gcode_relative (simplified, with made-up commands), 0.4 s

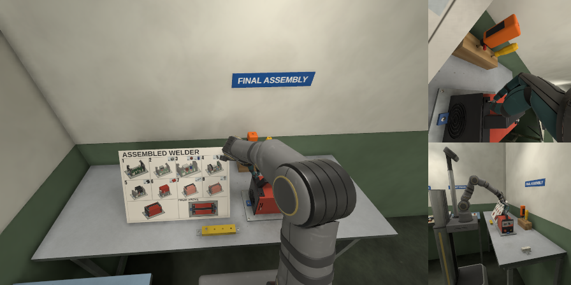R 478 -51 163, -24 -25 -94, 71 -71 0, 1, tips 12 28 104, 13 47 105, 5 37 61. Base. Camera 25 153 715, 77 -5 -64, -7 -100 0

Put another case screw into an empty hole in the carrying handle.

G91 G1 X1.4 Y-1.1 Z-2.5 A-0.1 B-0.7 C0.0 S0.0
